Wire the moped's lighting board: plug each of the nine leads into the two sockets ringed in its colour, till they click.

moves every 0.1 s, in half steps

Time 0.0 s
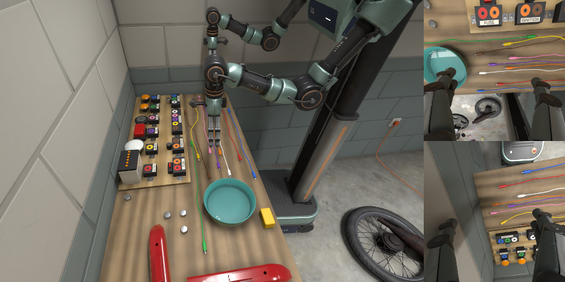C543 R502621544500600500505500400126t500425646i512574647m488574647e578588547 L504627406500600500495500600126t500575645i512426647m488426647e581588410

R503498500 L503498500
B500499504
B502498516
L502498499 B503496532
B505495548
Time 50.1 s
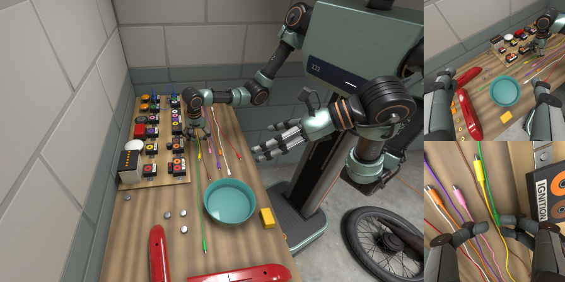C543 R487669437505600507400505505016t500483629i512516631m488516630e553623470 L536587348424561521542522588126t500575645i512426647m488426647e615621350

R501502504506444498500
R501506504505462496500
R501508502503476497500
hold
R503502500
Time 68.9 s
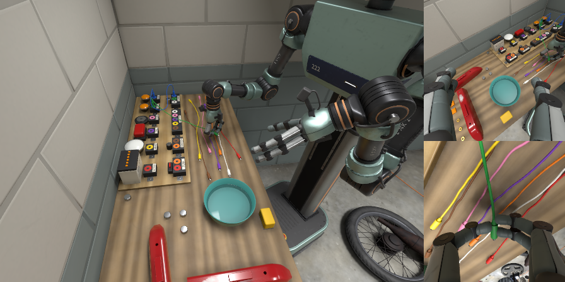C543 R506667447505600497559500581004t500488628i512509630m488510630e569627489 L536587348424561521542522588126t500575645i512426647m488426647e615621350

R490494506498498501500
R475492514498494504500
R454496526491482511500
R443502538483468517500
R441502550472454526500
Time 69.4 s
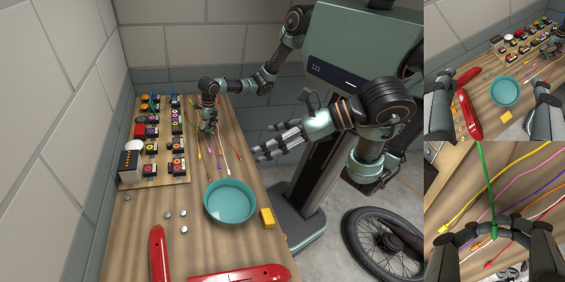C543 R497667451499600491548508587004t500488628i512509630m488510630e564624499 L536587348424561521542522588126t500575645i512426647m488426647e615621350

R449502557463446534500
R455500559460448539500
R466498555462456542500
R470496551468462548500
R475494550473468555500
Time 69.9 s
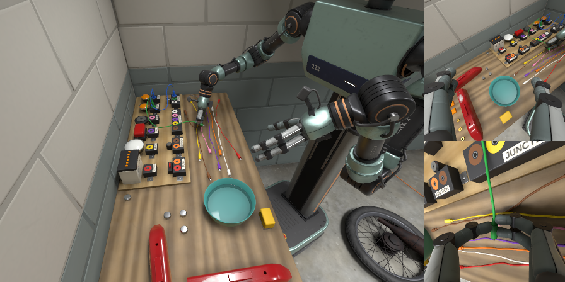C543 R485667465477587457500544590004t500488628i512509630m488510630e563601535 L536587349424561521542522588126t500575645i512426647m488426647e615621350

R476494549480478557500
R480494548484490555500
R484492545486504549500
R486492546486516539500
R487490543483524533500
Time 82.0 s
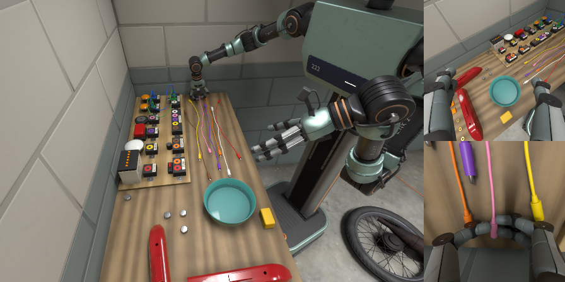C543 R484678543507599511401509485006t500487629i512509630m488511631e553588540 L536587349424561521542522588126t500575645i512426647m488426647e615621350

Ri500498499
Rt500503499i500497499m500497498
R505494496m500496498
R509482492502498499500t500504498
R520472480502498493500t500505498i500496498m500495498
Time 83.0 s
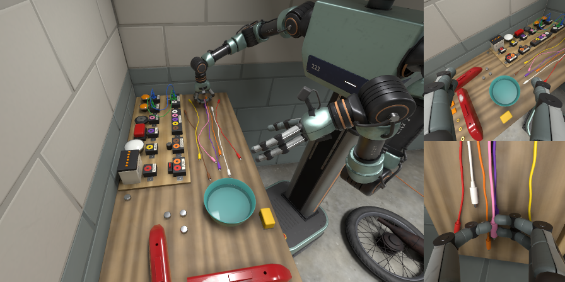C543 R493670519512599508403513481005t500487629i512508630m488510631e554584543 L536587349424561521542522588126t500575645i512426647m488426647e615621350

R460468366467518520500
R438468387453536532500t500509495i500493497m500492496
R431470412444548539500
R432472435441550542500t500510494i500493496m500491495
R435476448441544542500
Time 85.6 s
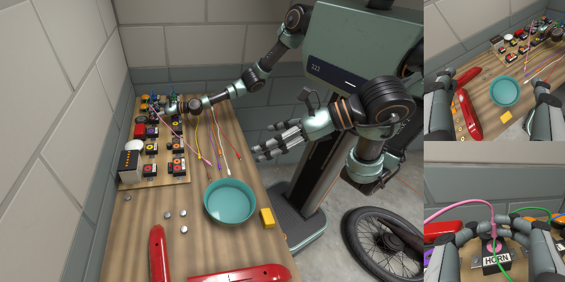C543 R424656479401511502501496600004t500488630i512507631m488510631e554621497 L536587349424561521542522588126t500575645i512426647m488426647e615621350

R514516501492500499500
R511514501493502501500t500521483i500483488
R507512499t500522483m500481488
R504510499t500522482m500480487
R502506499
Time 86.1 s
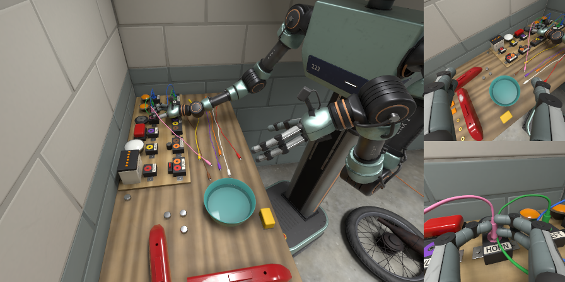C543 R426660479401510502502501600003t500488630i512507631m488510631e555621496 L536587349424561521542522588126t500575645i512426647m488426647e615621350

R503506500t500522482i500482487
hold
hold
hold
R501498502
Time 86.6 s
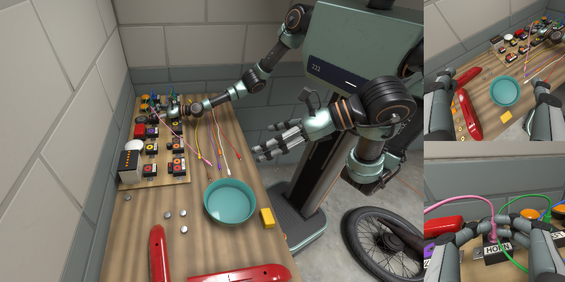C543 R426660479401510502502502600003t500488630i512507631m488510631e554621495 L536587348424561521542522588126t500575645i512426647m488426647e615621350

R496492501
R493492501
R490494501
R496500501
R500504500
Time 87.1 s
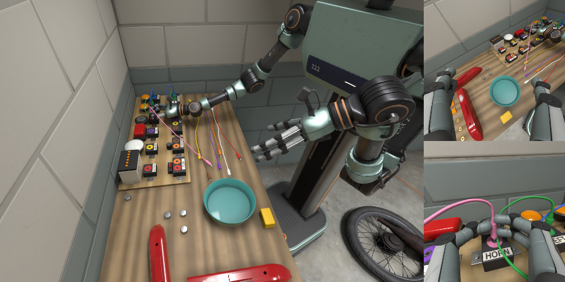C543 R424660479401511502502501600003t500488630i512507631m488510631e553621495 L536587349424561521542522588126t500575645i512426647m488426647e615621350

R503510500
R503514500500500497500
R506518500
R507524502
R510528502499498496500
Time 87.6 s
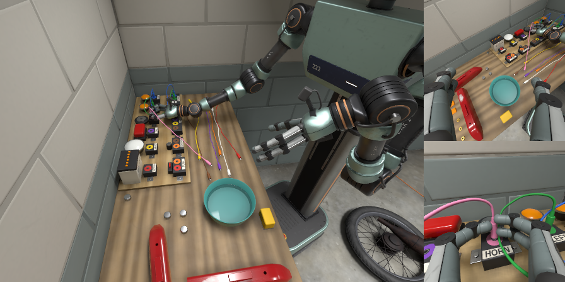C543 R424661479401511502502501600003t500488630i512507631m488510631e551620493 L536587348424561521542522588126t500575645i512426647m488426647e615621350

R513534502499498493500
R514540504501500492500
R514540504501500492500
R514540504
hold
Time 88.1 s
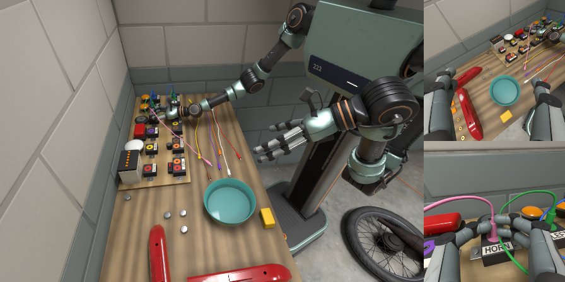C543 R424662479401512502502501600003t500488630i512507631m488510632e551620493 L537587348424561521542522588126t500575645i512426647m488426647e615621350

hold
R508528504500500494500
R505518503500500497500
R501506502500500500500
R498498501498500501500
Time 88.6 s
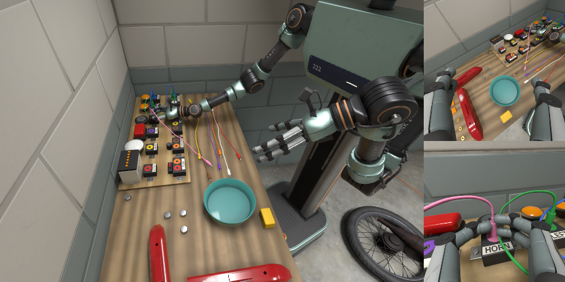C543 R424662479401511502502501600003t500488630i512507631m488510632e552621493 L536587348424561521542522588126t500575645i512426647m488426647e615621350

R498494501
hold
R498494501501500502500t500517487i500488491m500485490
Rt500505495i500499497m500497496
Rt500496500i500508500m500505499
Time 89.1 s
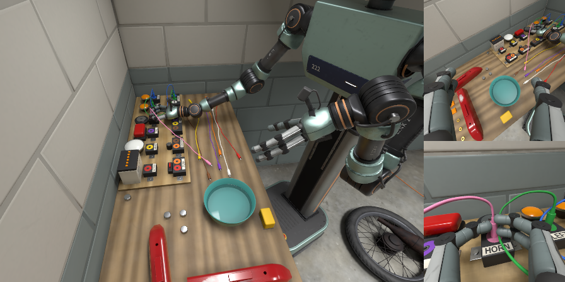C543 R424662479401511502502501600004t500488630i512508630m488510631e552621494 L536587348424561521542522588126t500575645i512426647m488426647e615621350

Rt500494500i500509500m500506499
R501494502t500494500i500509501m500506500
Rt500495500i500505500
Rt500499500i500501500m500501500
R504496499
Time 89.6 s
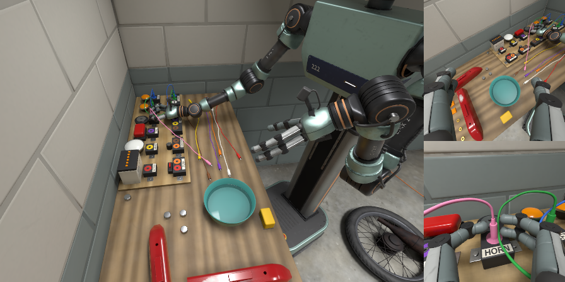C543 R424662479401511502502501600018t500482629i512517630m488517630e552621494 L536587349424561521542522588126t500575645i512426647m488426647e615621350

R513494500498498501500
R525490495494496502500t500501500
R547480484482494507500
R565468466467490510500
R581466441453478506500
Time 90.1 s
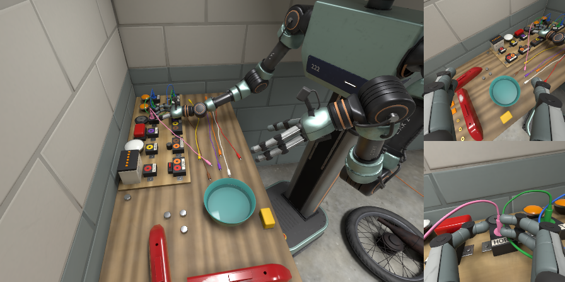C543 R432658475400507496497514599016t500483629i512516630m488516630e561623499 L536587349424561521542522588126t500575645i512426647m488426647e615621350

R586470422449464496500
R574480424466454484500
R555488432488450476500
R542496441506452474500
R540500442518452472500
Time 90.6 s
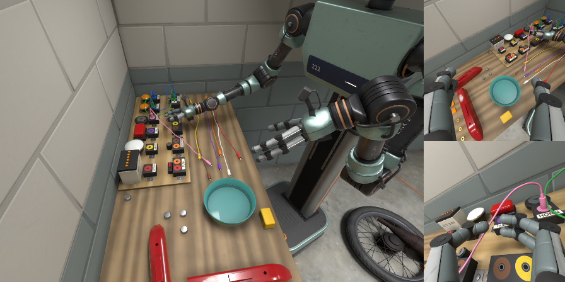C543 R448655456410517459468539587016t500483629i512516630m488516630e571621511 L536587349424561521542522588126t500575645i512426647m488426647e615621350

R540500445521456472500
R540498445515464469500
R539500444505476456500
R538504446497490444500
R541508444496504433500
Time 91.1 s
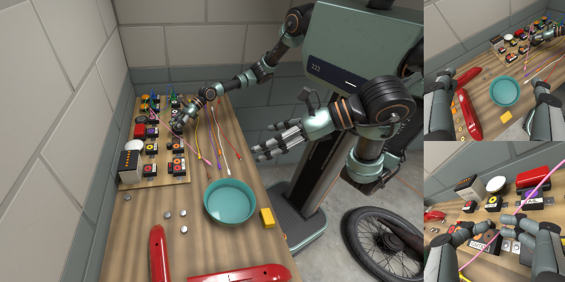C543 R459657442435547441460545580016t500483629i512516630m488516630e566619514 L536587349424561521542522588126t500575645i512426647m488426647e615621350

R546510443498516423500
R550512439502526419500
R559514434514532420500
R567518430523534422500
R575518431530542424500
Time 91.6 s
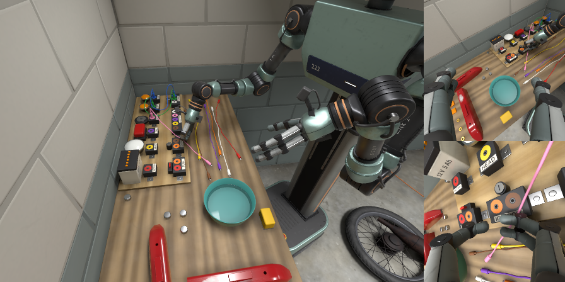C543 R472662426468584456514550585016t500483629i512516630m488516630e560625490 L536587349424561521542522588126t500575645i512426647m488426647e615621351

R584518432536550428500
R584516439539554438500
R581516447537548450500
R574520461527536467500
R560522475517522480500
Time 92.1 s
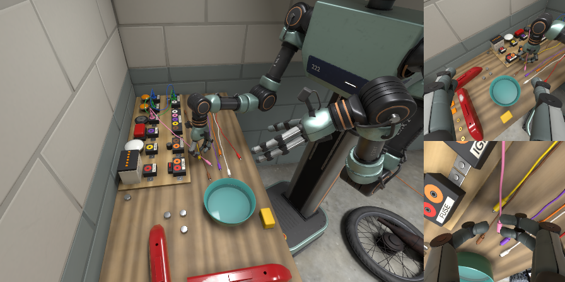C543 R493667412503599489565506576016t500483629i512516630m488516630e560623457 L536587348424561521542522588126t500575645i512426647m488426647e615621351

R539522488508512491500
R522518495
R509510498
R503502500500500500500
hold
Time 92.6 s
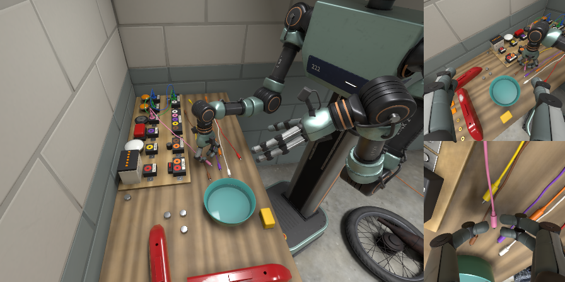C543 R499671410507599493569500572016t500483629i512516630m488516630e563623454 L536587348424561521542522588126t500575645i512426647m488426647e615621350

R501498502
hold
hold
R501500502
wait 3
R501508502497500503500
R501518502495502507500
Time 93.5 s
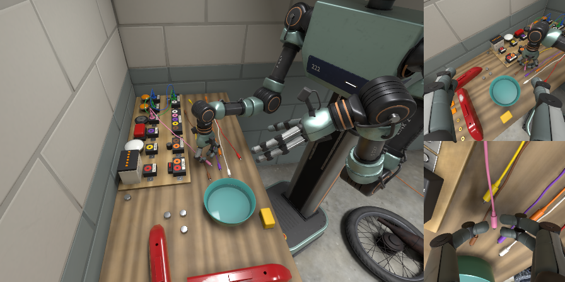C543 R498672410506599492569501572016t500483629i512516630m488516630e563623454 L536587348424561521542522588126t500575645i512426647m488426647e615621350

R503526500494502508500
R503526500494502505500
R503522500497500503500
R500516500
hold
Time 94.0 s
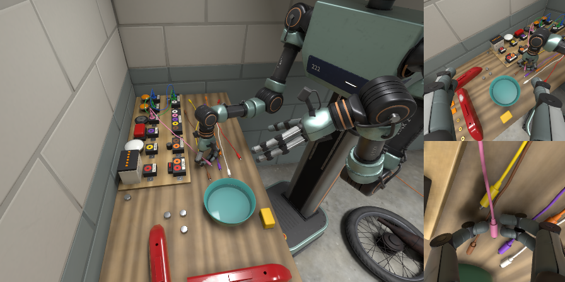C543 R499678409503599489569506572016t500483629i512516630m488516630e566625456 L536587348424561521542522588126t500575645i512426647m488426647e615621350

hold
Rt500503501i500496501m500496501
Rt500504501
Ri500496500m500495500
R503502503t500504500i500495500m500494500
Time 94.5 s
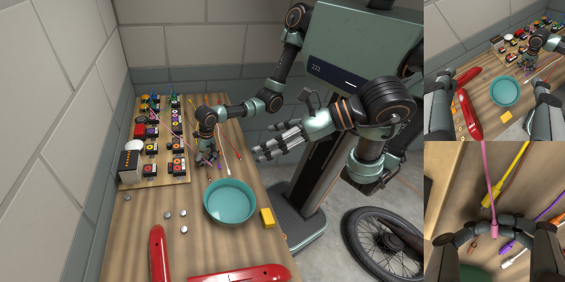C543 R498678409502599489569506572010t500486630i512513631m488513631e566624456 L536587348424561521542522588126t500575645i512426647m488426647e615621350

Rt500501500i500495500m500499500
Rt500498500i500495500
Rt500502499i500498499m500496498
Rt500508495i500495496m500492495
Rt500514492i500491494m500488493
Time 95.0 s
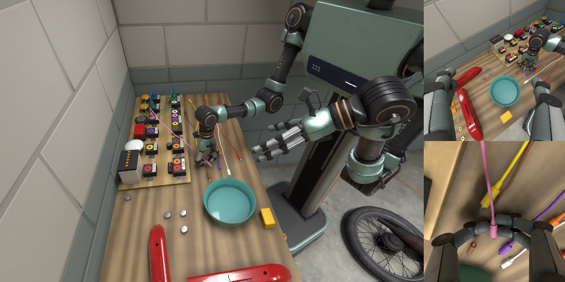C543 R498678409502599489569507572006t500486629i512509630m488510631e566625456 L536587348424561521542522588126t500575645i512426647m488426647e615621350

Rt500514492i500490494m500488494
Rm500489494
hold
hold
R503490503
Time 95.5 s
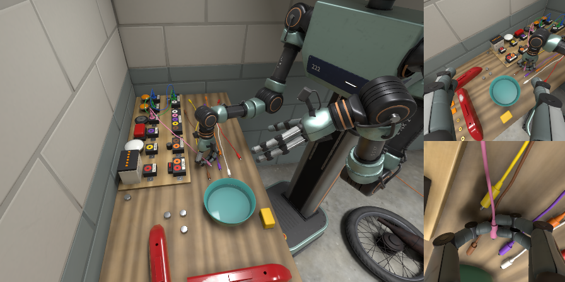C543 R498678409502599489569506572004t500488628i512509630m488510630e566625456 L536587348424561521542522588126t500575645i512426647m488426647e615621350

R504478507
R507460518
R513448531
R517452541
R518466540
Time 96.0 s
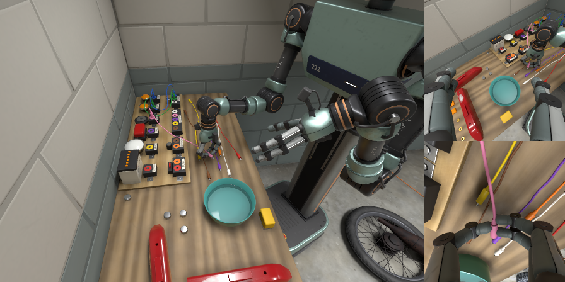C543 R501669415502599489569506572004t500488628i512509630m488510630e568626459 L536587348424561521542522588126t500575645i512426647m488426647e615621350

R511482525
hold
hold
hold
hold
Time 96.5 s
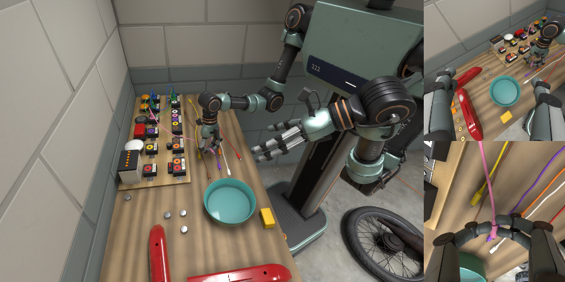C543 R502667418503599489569506572004t500488628i512509630m488510630e568627462 L536587348424561521542522588126t500575645i512426647m488426647e615621350

hold
R498488510
R493480522500498503500
R482472544496486511500
R475472566490470519500
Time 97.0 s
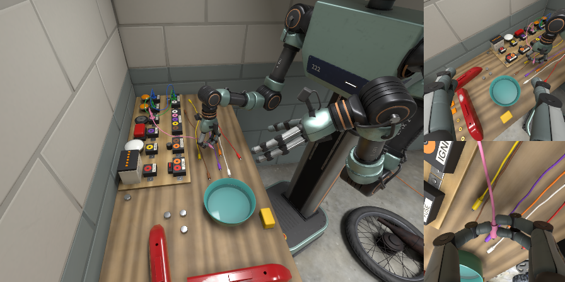C543 R499663424498599487564511576004t500488628i512509630m488510630e567627466 L536587348424561521542522588126t500575645i512426647m488426647e615621350

R470476576479452531500
R469480578472438542500
R474482572471438546500
R478484563472444547500
R477488556472450547500
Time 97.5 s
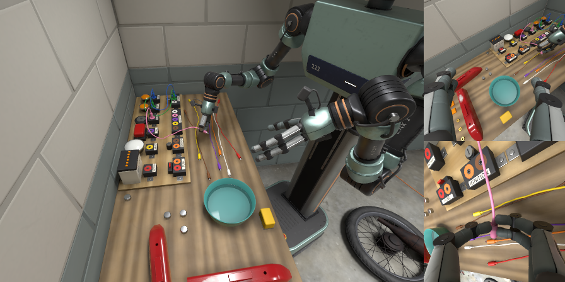C543 R491658441476588459510544589004t500488628i512509630m488510630e567621509 L536587349424561521542522588126t500575645i512426647m488426647e615621350

R479490552473454549500
R480488548482454552500
R484490543487450559500
R483490538492458562500
R478492539493472563500
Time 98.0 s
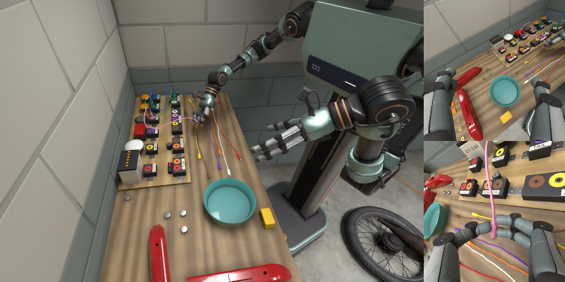C543 R486656452460565436452545576004t500488628i512509630m488510630e567598539 L536587349424561521542522588126t500575645i512426647m488426647e615621350

R475492542493490556500
R474494546484514540500
R472494550475534526500
R467494557467548520500
R464492557470548520500
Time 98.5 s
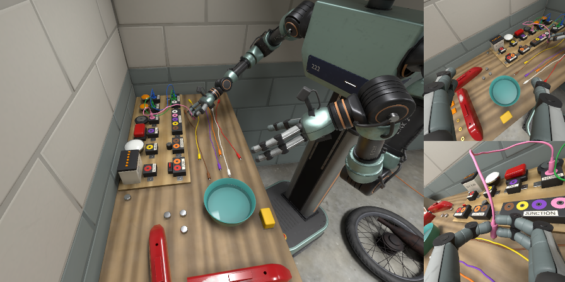C543 R477654465429538440457545578004t500488628i512509630m488510630e573594544 L536587349424561521542522588126t500575645i512426647m488426647e615621350

R463494552483544523500
R465494545495538525500
R465496543501536526500
R466498540511532525500
R463500537526528525500
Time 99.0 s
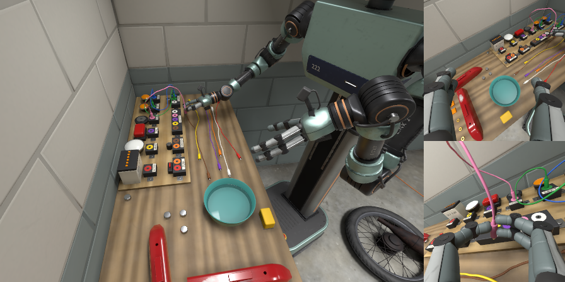C543 R467653478408519466474537589004t500488628i512509630m488510630e581605536 L536587349424561521542522588126t500575645i512426647m488426647e615621350

R460502534542524525500
R456504529548518520500
R453508525551512514500
R455510518546506508500
R464508507529502504500
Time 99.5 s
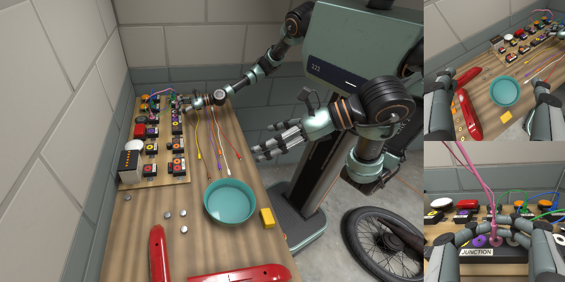C543 R455655485403517484483496598004t500488628i512509630m488510630e578613527 L536587349424561521542522588126t500575645i512426647m488426647e615621350

R477506501
R492502499503500500500
R500498500
R503496500
hold
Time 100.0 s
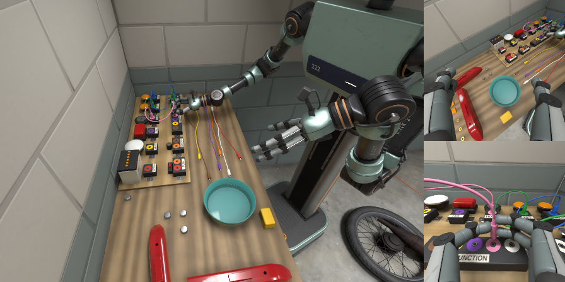C543 R452656485403517484483493598004t500488628i512509630m488510630e576614524 L536587349424561521542522588126t500575645i512426647m488426647e615621350

hold
hold
hold
hold
R502502499497502500500t500515490i500488492m500486492
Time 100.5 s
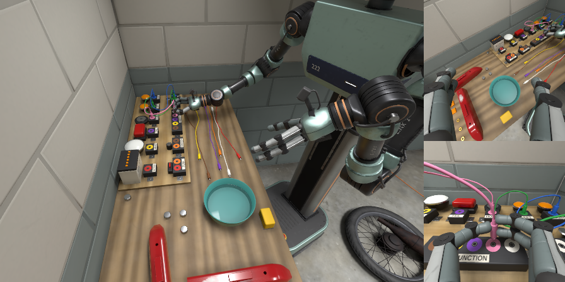C543 R452656485403517484483493598004t500488628i512509630m488510630e576614524 L536587349424561521542522588126t500575645i512426647m488426647e615621350

R502508499496502498500t500520486i500484490m500482489
R502514499496502498500t500520485i500483489
R502516499496502498500t500520485m500481488
R502514499t500520485
R502512499
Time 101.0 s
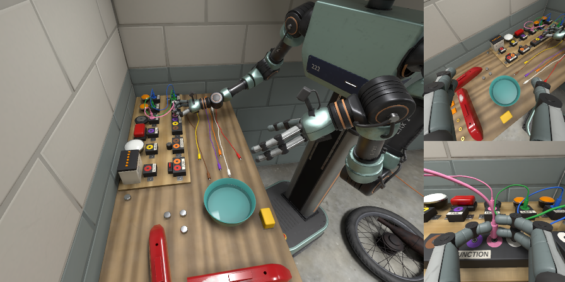C543 R452660484403518485484497599004t500489629i512509630m488510630e576616522 L536587349424561521542522588126t500575645i512426647m488426647e615621350

R503514500i500483489
R504516502
R507524505500500497500
R507526505
R508532506500500494500
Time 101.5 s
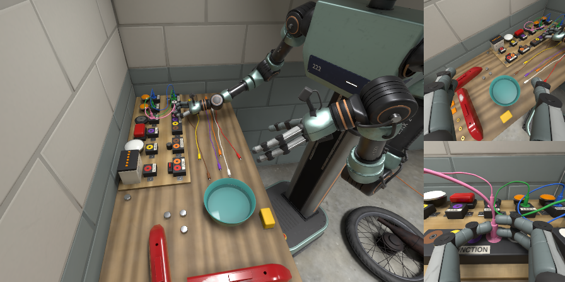C543 R453663484403517485484496599004t500489629i512509630m488510631e576618520 L536587348424561521542522588126t500575645i512426647m488426647e615621350

R509532508499500493500
R511530509
R511530509500500494500
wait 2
R506520508500500497500
R504512505500500500500
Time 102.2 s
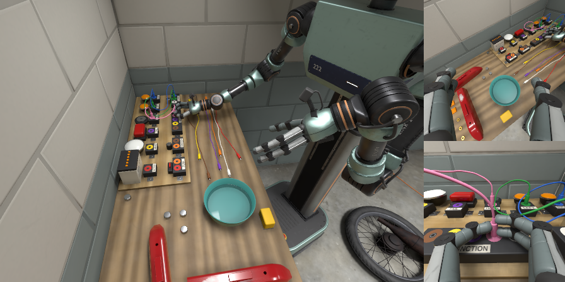C543 R453663484403518485484496599004t500489629i512508630m488510631e575618520 L537587348424561521542522588126t500575645i512426647m488426647e615621350

R501504502
R500498500498500501500
R500494500
Rt500521485
Rt500515489i500488492m500486491
